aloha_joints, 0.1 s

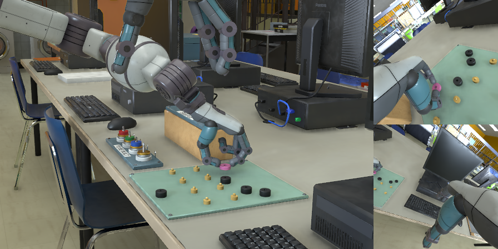R joints 83 90 -39 129 75 -72 41, 585 -420 342, 0 0 -100, 100 0 0, 119, tips 21 -14 152, 30 130 154, 6 130 155. L joints 98 37 -90 98 33 -62 70, 808 66 19, 5 0 -100, -99 10 -5, 10, tips 24 -36 134, 26 -77 136, 9 -54 83. Torso joints 407. Base. Camera 459 -1159 428, 19 95 -23, 98 -20 1
[1.714, 0.638, -1.568, 1.709, 0.574, -1.085, 1.227, 0.08, 0.024, -0.036, 0.134, 0.026, -0.077, 0.136, 0.009, -0.054, 0.083, 1.441, 1.570, -0.686, 2.248, 1.307, -1.258, 0.720, 1.00, 0.021, -0.014, 0.152, 0.030, 0.130, 0.154, 0.006, 0.130, 0.155, 0.407, 0.000, 0.000, 0.000]

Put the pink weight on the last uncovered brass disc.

[1.717, 0.639, -1.566, 1.711, 0.578, -1.089, 1.225, 0.00, 0.025, -0.044, 0.131, 0.027, -0.069, 0.133, 0.009, -0.055, 0.081, 1.441, 1.570, -0.686, 2.248, 1.306, -1.258, 0.720, 1.00, 0.021, -0.014, 0.152, 0.030, 0.130, 0.154, 0.006, 0.130, 0.155, 0.407, 0.000, 0.000, 0.000]
